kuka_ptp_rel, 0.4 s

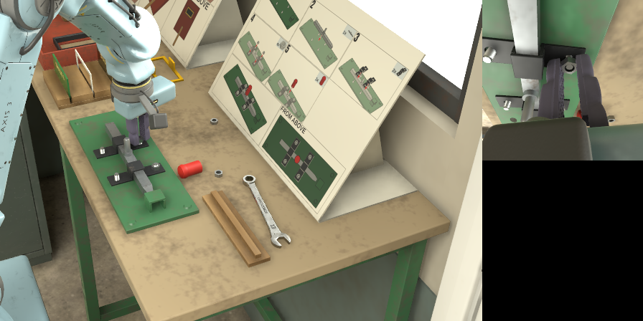R joints -18 21 23 115 -25 53 -77, 406 257 948, 1 1 -100, 94 34 1, 12. Torso joints 460. Camera 111 -741 1667, 36 72 -60, 90 -43 2

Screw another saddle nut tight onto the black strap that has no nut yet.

PTP_REL {A1 -2.51, A2 -0.20, A3 -2.90, A4 -0.08, A5 1.26, A6 -0.17, A7 11.25}
GRIP(0.0)
